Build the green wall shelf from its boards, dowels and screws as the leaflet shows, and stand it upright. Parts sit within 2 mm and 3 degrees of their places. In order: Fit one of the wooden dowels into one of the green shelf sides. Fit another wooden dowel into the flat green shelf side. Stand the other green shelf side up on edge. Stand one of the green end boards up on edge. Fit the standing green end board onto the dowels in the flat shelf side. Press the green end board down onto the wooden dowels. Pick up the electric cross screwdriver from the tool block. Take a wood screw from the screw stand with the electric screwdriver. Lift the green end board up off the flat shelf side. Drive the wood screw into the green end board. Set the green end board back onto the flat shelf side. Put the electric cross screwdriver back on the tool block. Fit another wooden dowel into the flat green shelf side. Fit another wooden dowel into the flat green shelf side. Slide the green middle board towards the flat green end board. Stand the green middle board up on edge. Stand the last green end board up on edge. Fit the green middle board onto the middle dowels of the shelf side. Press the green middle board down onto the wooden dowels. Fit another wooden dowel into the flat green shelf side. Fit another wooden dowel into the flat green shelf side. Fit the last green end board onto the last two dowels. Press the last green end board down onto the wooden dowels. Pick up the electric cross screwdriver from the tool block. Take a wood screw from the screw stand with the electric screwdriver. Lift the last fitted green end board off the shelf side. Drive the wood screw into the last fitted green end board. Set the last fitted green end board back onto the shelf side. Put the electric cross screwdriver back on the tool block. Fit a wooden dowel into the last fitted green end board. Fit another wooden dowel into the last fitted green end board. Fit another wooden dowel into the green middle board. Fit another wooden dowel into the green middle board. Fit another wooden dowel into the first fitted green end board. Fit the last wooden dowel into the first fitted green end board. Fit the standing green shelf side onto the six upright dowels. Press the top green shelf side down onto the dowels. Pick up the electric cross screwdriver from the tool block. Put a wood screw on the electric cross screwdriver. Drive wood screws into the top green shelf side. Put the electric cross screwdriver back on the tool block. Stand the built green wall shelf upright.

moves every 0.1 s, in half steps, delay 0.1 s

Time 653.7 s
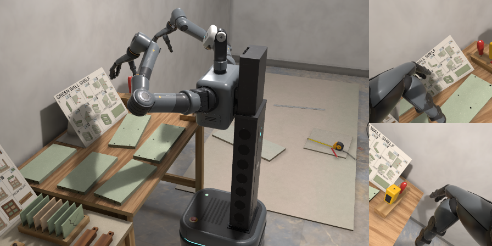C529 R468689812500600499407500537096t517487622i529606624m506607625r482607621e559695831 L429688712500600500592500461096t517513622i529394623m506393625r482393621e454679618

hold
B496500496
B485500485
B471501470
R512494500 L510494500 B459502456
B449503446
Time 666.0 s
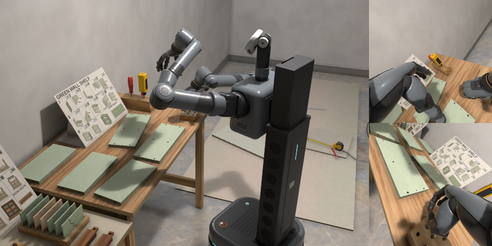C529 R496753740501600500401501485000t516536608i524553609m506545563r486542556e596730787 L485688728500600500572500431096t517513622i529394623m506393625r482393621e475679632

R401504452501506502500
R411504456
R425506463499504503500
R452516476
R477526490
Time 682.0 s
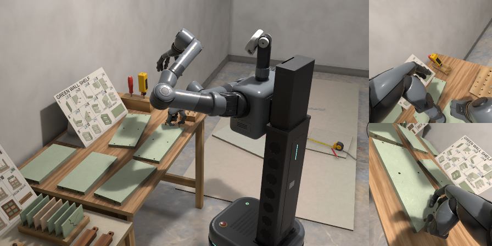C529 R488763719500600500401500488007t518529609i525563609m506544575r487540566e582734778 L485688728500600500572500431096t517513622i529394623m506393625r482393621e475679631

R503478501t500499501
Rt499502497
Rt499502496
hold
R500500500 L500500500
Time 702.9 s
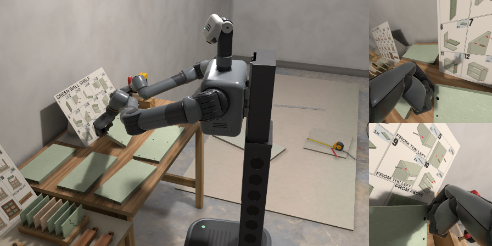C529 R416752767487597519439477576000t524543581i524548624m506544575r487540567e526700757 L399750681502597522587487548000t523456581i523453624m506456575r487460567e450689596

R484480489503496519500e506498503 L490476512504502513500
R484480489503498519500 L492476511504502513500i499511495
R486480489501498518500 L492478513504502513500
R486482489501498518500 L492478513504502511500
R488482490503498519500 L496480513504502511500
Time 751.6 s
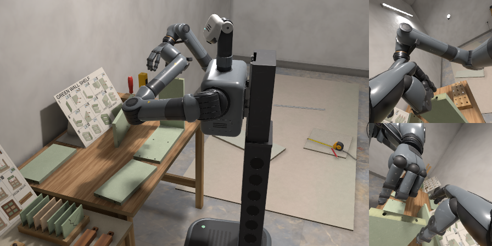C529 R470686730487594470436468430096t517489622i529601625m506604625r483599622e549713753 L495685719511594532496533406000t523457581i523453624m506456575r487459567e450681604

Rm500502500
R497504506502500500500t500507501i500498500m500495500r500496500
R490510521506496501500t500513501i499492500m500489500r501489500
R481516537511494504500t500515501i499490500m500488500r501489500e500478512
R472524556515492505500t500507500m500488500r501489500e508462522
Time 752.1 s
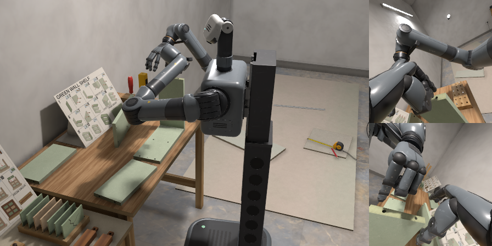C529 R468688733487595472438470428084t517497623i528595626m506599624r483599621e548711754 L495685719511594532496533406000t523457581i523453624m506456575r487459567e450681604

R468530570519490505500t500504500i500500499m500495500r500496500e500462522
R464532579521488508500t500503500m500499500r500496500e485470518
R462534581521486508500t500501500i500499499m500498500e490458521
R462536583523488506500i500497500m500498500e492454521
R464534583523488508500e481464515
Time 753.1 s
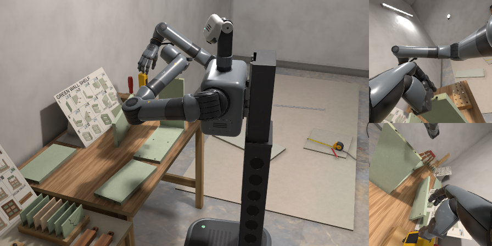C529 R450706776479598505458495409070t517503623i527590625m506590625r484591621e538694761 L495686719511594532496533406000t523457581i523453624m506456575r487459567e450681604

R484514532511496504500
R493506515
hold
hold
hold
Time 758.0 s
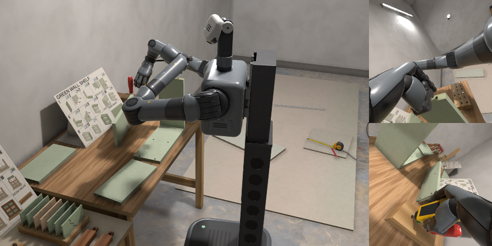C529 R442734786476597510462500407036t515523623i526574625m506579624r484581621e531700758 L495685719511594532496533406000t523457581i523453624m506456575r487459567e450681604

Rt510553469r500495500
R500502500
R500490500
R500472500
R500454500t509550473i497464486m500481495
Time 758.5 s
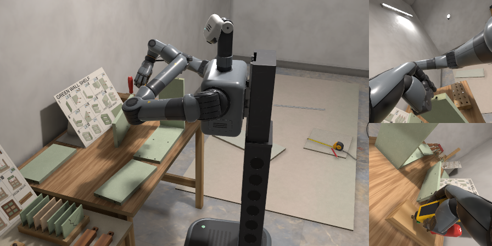C529 R442733786476597510462500407036t515523623i526574625m506579624r485576620e531700758 L495686719511594532496533406000t523457581i523453624m506456575r487459567e450681604

R500444498t510553469i497461484m500479494r500498500
R500444498
R502448498
R502450500r500498500
R502450498
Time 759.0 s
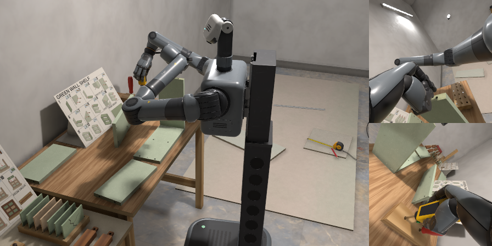C529 R442720786476597510462500407036t516523623i526574625m506579624r485575620e530695760 L495685719511594532496533406000t523457581i523453624m506456575r487459567e450681604

R519458493500502500500
R544468489500504500500
R572486484500506500500
R592500481500508500500
R601508479500508500500
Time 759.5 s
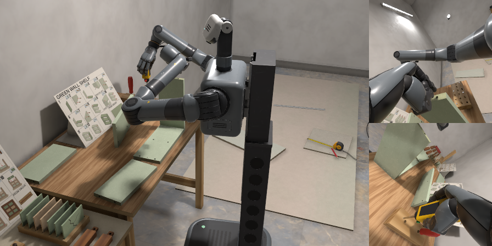C529 R453712783476596511459500409036t516523623i526574625m506579624r485575620e544697761 L495686719511594532496533406000t523457581i523453624m506456575r487459567e450681604

R601508477500508500500e600530483
R601510479498510498500
R601510479498510498500
R601510479498508500500e597518466
R601510479498508500500t510554468r499499500e598508462
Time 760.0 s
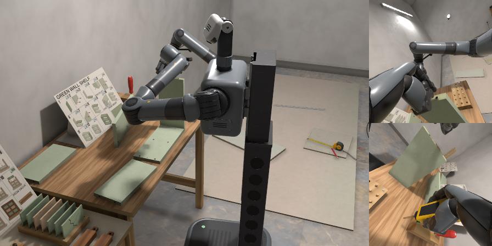C529 R480714777477596513451500413036t516523623i526574625m506579624r485575620e570705753 L495686719511594532496533406000t523457581i523453624m506456575r487459567e450681604

R597508480498508498500e587510456
R588508480498508498500e583498455
R572506484498506498500r499499501e569494461
R555504489500504500500r499499501e546500467
R532502493500502500500r499499500
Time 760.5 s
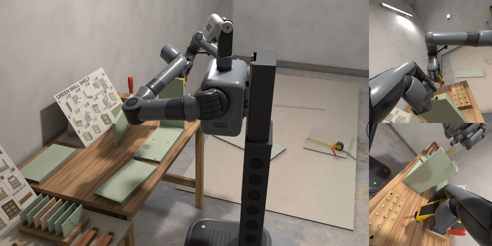C529 R503716772478596515445500417036t517523623i526574625m506579624r485575621e589706741 L495685719511594532496533406000t523457581i523453624m506456575r487459567e450681604

Rr499498500
Rr499498500
Rr499498500
Rt510554468r499498500
R502500500500504500500r499498500
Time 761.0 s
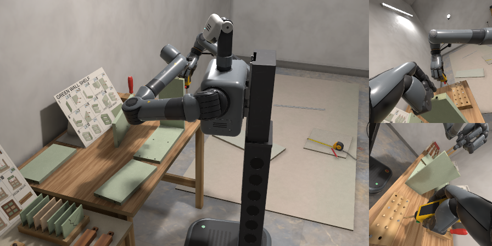C529 R505717771478596515444500417036t517523623i526574625m506579624r485574621e590706740 L495686719511594532496533406000t523457581i523453624m506456575r487459567e450681604

R502504500500508500500r499499500
R502506500500510500500r499499500
R502504500500512500500r499499500
R504504501500512500500r499499500
R504504501502510500500r499499500
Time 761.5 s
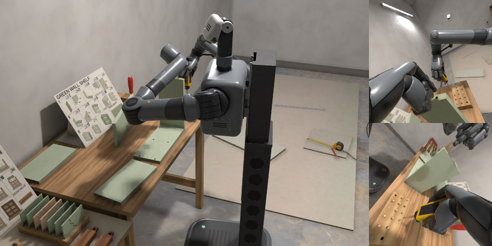C529 R506719772480597516437500422036t518523623i526574625m506579624r485573621e592707738 L495686719511594532496533406000t523457581i523453624m506456575r487459567e450681604

R504506501502510502500r499499500
R502506500500510502500r498499500
R502504500500510500500r498499500
R502504500500510500500r498499500
R502506500500508500500r498499500
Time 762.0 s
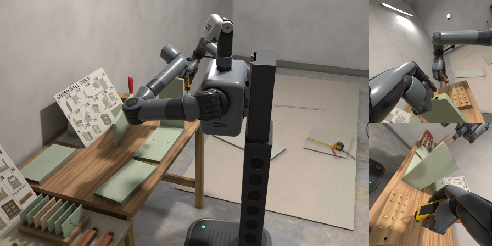C529 R506721772481596519430500428036t518523623i526574625m506579624r485573621e594709735 L495686719511594532496533406000t523457581i523453624m506456575r487459567e450681604

R502506498500506500500r498499500
R502506498r498499500
R500508500r498499500
R500508500t508554468r498499500
R500508500r498499500
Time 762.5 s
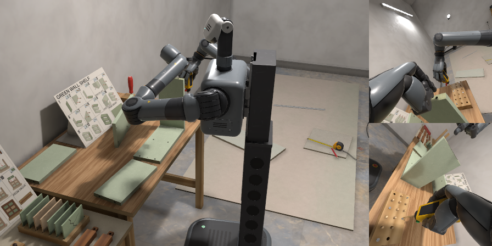C529 R507723773482596519428500431036t518523623i526574625m506579624r485573621e594710733 L495686719511594532496533406000t523457581i523453624m506456575r487459567e450681604

R500510500r498499500
R500514500500500500500r498499500
Rr498499500
R500512502r498499500
Rr498499500
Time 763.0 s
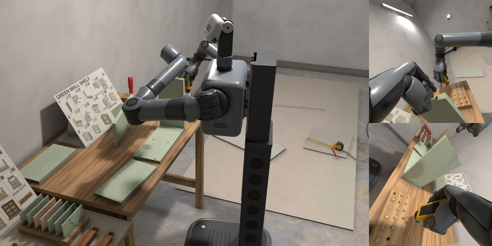C529 R507724772481596520428500431036t517523623i526574625m506579624r485573621e594710733 L495685718511594532496533406000t523457581i523453624m506456575r487459567e450681604

Rr498499500
Rr498499500
Rr498499500
Rr498499500
Rr498499500
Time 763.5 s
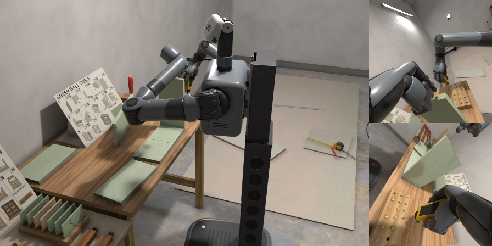C529 R507724772481596520428500431036t516523623i526574625m506579624r485573621e594710733 L495685718511594532496533406000t523457581i523453624m506456575r487459567e450681604

R500502502t510554468r498499500
R502492502r498499500
R500482500r498499500
R500472498r498499500
R501470496r498499500
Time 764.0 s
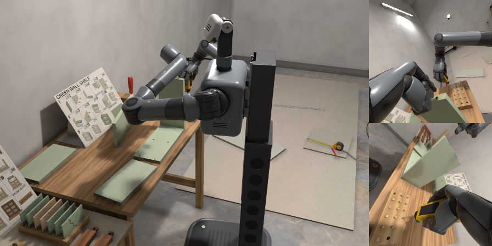C529 R507722773482596519428500431036t517523623i526574625m506579624r485573621e594709734 L495686719511594532496533406000t523457581i523453624m506456575r487459567e450681604

R500470498r498499500
R500470500r498499500
R500468500r497499500
R500464498r497499500
R500460498r497499500
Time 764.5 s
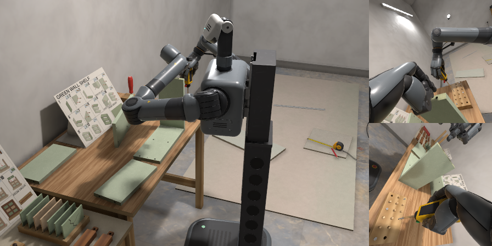C529 R507714773481596520428500431036t517523623i526574625m506579624r485573621e593707737 L495686719511594532496533406000t523457581i523453624m506456575r487459567e450681604

R502470498r497499500
Rr497499500
R500498500r497499500
R500498500r497499500
Rr497500500
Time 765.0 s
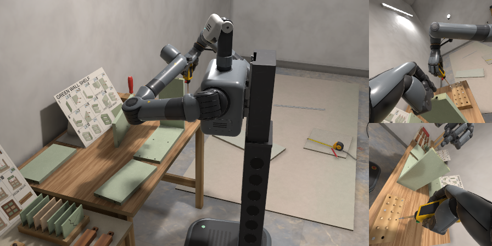C529 R507710773481596519428500431036t517523623i526574625m506579624r485573621e592706739 L495686719511594532496533406000t523457581i523453624m506456575r487459567e450681604

R500480498r497500500
R500462498r497500500
R500452498r497499500
R500454500r497499500
R500468500r497499500
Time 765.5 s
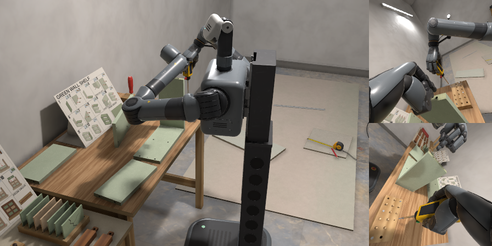C529 R507702773481596520428500431036t517523623i526574625m506579624r485574621e590703742 L495686719511594532496533406000t523457581i523453624m506456575r487459567e450681604

Rr497499500
Rr497499500
Rr497499500
Rr497499500
Rr497499500 B493500495
Rr497499500 B480500484
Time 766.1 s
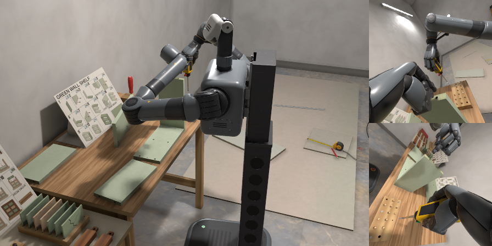C529 R507700773482596519428500431036t517523623i526574625m506579624r485574621e591703743 L495686719511594532496533406000t523457581i523453624m506456575r487459567e451681604

Rr497499500 B465501471
R516494498r497500500 L516496498 B453502460
Rr497500500 B446502454
Rr497500500 B445502455
R498496496r496499500 B451502461
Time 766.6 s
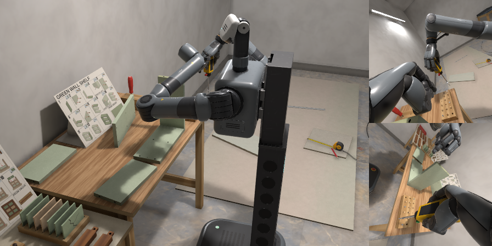C529 R547700772484596522419500441036t517523623i526574625m506579624r485574621e630703729 L529686720515594531484533407000t523457581i523453624m506456575r487459567e472681612

Rm501480494r496499500 L492500498 B461501470
Rm501480494r496499500 B475501482
R490500500m501480494r496499500 L490500500
Rm501480494r496499500
Rm501480494r496499500
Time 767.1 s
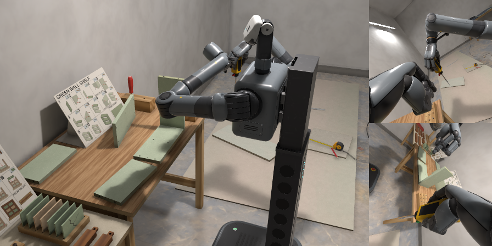C529 R573699768485596523415500448036t517523623i526574625m506579624r485574621e647703721 L550685717517594529476533409000t523457581i523453624m506456575r487459567e481681615

Rm501480494r496499500
Rm501480494r496499500
Rm501480494r496499500
Ri496462484m501480494r496499500
Rm501480494r496499500
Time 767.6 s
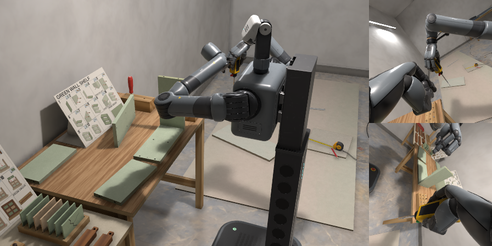C529 R571700768486596523415500447036t517523623i526574625m506579624r485574621e646703722 L549685718517594529477533408000t523457581i523453624m506456575r487459567e481681614

Rm501480494r496499500
Rm501480494r496499500 L502500498
Rm501480494r496499500 L502498498i500498501
Rm501480494r496499500 Lt500499510i501487503m500500506r500501502
Rm501480494r496499500 Lt498512532i503469505m500494525r500500518
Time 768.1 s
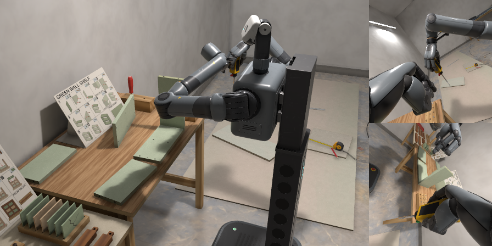C529 R571700768486596523415500447036t517523623i526574625m506579624r485574621e646703722 L549685718517594529477533408000t523457581i524452624m506456575r487459567e481681614

Rm501480494r496500500 Lt495538542i505451501m500470544r499483543
Rt508554468m501480494r496500500 Lt495551531i505453497m500447541r497452552
Rm501480494r496500500 Lt496545512i503467495m500447524r495439536
Rm501480494r496499500 Lt498526499m500465506r496450512
Rm501480494r496499500 Lt499511498m500482501r498476499
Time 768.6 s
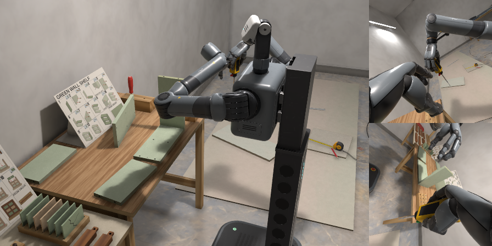C529 R571700768486596523415500447036t516523623i526574625m506579625r485575621e646703722 L549685718517594529477533408087t517506624i528400625m506405625r484411623e481681614

Rm501480494r496499500 Lm500492500r499489498
Rm501480494r496499500
Rm501480494r496499500 L496500500t500491502i500503501m500504500r500503500
Rm501480494r496499500 L478502501498500504500t500489502i499509501m500510500r501511500
Rm501480494r496499500 L454502504494502508500t500490501i499511501m500512500r501512500
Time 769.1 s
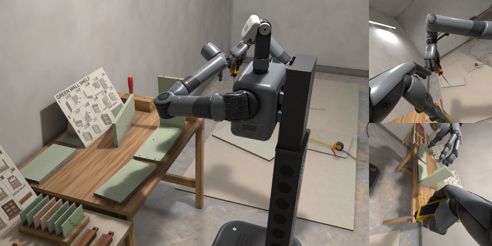C529 R571700768486596523415500447036t516523623i526574625m506579625r485575621e646703722 L548685718517594529477533408096t517508623i529397625m506396625r482397621e481681614

Rt510553468m501480494r496499500 L430502505492502512500t500490500i499510500m500511500r501511500
Rm501480494r496499501 L412502507491502516500t500490500i499509499m500512500r501511500
Rm501480494r496499501 L402502510491502518500t500489500i499509500m500512500r501511500
Rm501480494r496499500 L398504510491504520500t500490500i499510500m500511500r501510500
Rm501480494r496498500 L396504510489504520500t500496500i500504500m500505500r500505500
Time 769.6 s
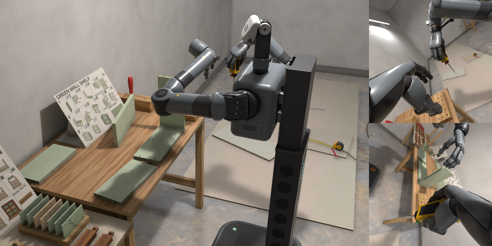C529 R571700768486596523415500447036t517523623i526574625m506579625r485575621e646703722 L526687721504597522471522407061t517492624i527414625m506415625r484415621e478674610

Rm501480494r496498500 L396504510489502520500t500497500i500504500m500504500r500503500
Rm501480494r496499500 L398504510489502520500t500501500i500500499m500501500
Rm501480494r496499500 L398504508489502520500t501485498i499508499m500505499
Rm501480494r496499500 L404504508491502518500t500499500i500502500m500501500
Rm501480494r496499500 L414504507493502516500t500489499i499507500m500504499
